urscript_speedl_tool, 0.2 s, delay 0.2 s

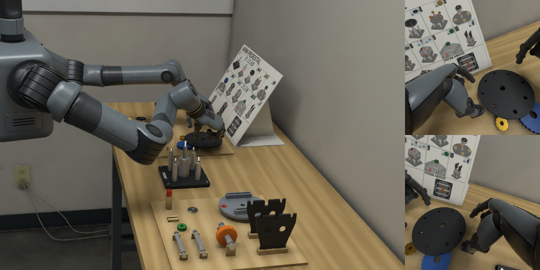R 72 798 1871, -7 94 34, 100 5 8, 41, tips 16 7 124, 27 86 125, 6 43 75, -13 40 67. L 43 811 2027, 5 94 -34, -96 -4 -27, 39, tips 17 -9 124, 27 -87 125, 6 -44 75, -13 -40 67. Base. Camera 1723, 2 39 92, 100 -6 0

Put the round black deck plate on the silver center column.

speedl(in_tool([-0.004, -0.002, 0.003, 0.00, 0.00, 0.00]), a=5) # right
rq_move(168) # right
set_thumb([-0.001, -0.045, 0.005]) # right
set_index([0.003, 0.033, 0.005]) # right
set_middle([0.000, 0.005, 0.010]) # right
set_ring([0.000, 0.000, 0.015]) # right
speedl(in_tool([0.000, 0.000, 0.000, 0.00, 0.00, 0.00]), a=5) # left
rq_move(172) # left
set_thumb([0.000, 0.000, 0.000]) # left
set_index([-0.003, 0.021, 0.000]) # left
set_middle([0.000, 0.000, 0.000]) # left
set_ring([0.000, 0.000, 0.000]) # left
set_base([0.000, 0.000, 0.00])
